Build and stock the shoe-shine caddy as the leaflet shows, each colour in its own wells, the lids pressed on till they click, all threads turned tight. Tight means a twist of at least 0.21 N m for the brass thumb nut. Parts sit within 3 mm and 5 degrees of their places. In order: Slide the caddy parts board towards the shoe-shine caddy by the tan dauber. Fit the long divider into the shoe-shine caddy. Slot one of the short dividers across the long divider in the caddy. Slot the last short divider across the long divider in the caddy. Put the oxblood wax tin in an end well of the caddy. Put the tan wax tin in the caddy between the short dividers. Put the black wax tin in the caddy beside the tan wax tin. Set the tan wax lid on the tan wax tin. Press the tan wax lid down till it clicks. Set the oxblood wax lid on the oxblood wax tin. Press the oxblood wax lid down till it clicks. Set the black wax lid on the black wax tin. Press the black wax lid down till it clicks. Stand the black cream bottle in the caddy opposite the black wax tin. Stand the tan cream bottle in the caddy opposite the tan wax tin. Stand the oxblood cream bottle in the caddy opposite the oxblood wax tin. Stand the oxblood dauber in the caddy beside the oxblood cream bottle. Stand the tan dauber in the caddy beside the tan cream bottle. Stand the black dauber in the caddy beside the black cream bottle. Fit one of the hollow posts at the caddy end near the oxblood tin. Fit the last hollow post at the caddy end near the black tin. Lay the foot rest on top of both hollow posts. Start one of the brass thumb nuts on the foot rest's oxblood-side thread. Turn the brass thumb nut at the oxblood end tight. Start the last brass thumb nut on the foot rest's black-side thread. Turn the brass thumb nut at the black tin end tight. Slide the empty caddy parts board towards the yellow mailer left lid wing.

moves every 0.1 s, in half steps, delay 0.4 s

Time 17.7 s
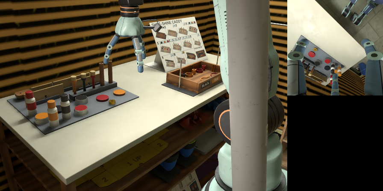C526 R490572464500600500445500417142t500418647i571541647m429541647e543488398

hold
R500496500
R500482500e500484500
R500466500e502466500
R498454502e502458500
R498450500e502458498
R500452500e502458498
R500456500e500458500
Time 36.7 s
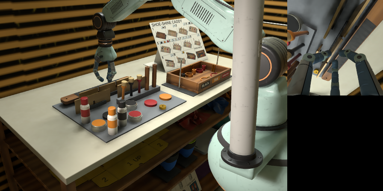C526 R461612525500600500428500569024t500480646i517510647m483510647e520510474

R500528498500498498500
R500526500
R500522500
R500514500
R500508500
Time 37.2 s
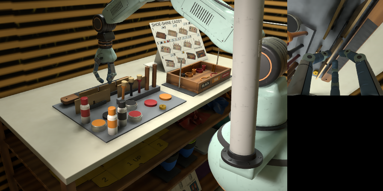C526 R461614524500600500428500569024t500480646i517510647m483510647e520511474

hold
hold
Rt500505500i495498500m505497500
hold
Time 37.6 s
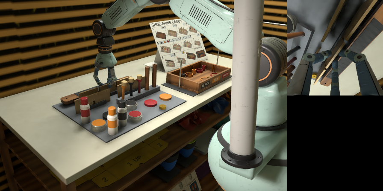C526 R461619524501600500427500569024t500480646i517510647m483510647e518514475

Ri495497500m505497500
Rt500505500i495497499m506497499
Ri495497499m505497499
Rt500505500i495497500m505497500
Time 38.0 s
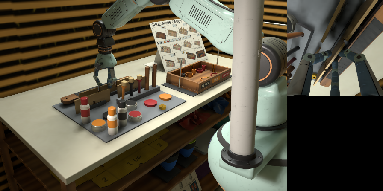C526 R461620524501600500427500569020t500483646i516509647m484509647e518514475

Rt500499500m500499500
Ri496497500
Ri495496499m499500499
Rt500507497i494496496m507496496
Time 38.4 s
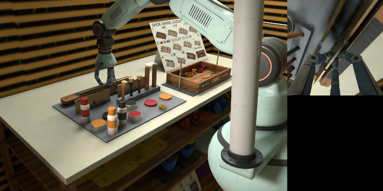C526 R461620524501600500427500569010t500487647i511507647m490506647e518514475

Rt500515493i485491489m517490490
Rt500522488i478486481m525486482
Rt500523487i477485480m525485481
Rt500522487
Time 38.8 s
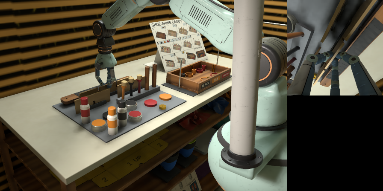C526 R461620524501600500427500569008t500485647i507505647m490506647e518514475

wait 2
R500482500
R500462500
R504442501
R507428504
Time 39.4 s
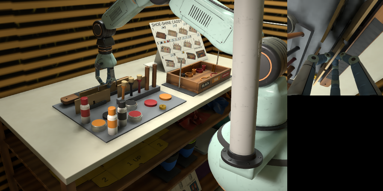C526 R461620524501600500427500569001t500488646i505504645m494504645e518514475

R520420510
R537414518
R556420526
R568432535
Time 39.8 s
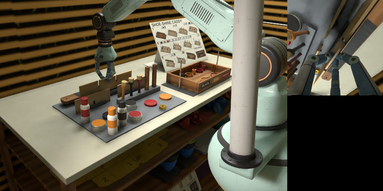C526 R461612524500600500427500569001t500488646i505504645m495504645e520510473

R581446541
R589458545
R591468545
R593476546
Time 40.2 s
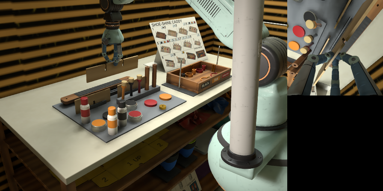C526 R471593529500600501427500569001t500488646i505504645m495504645e527500472

R594482548
R596484548
R596486548
R594486548
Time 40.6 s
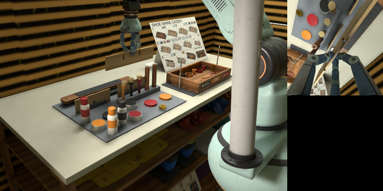C526 R488585538500600500427500569001t500488646i505504645m495504645e538492473

R594486548
R594486548
R594486548
R596486548
